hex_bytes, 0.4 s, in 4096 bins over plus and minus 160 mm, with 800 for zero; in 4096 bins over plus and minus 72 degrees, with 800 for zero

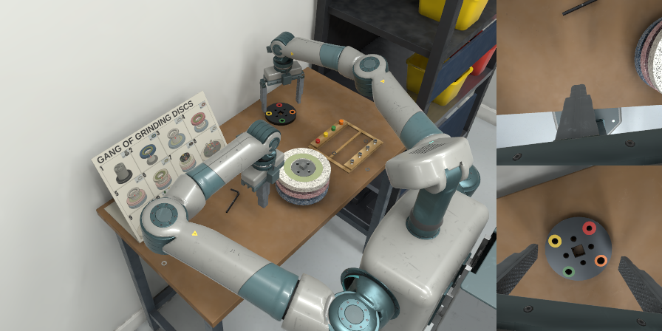R 101 1221 1446, 0 100 0, 94 0 35, 128. L 21 1128 903, 0 100 0, 65 0 76, 0. Base. Camera 1275, -1 73 68, 100 2 0

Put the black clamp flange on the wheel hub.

7FD7F48DF800800800000800800800800800800FFF800800800
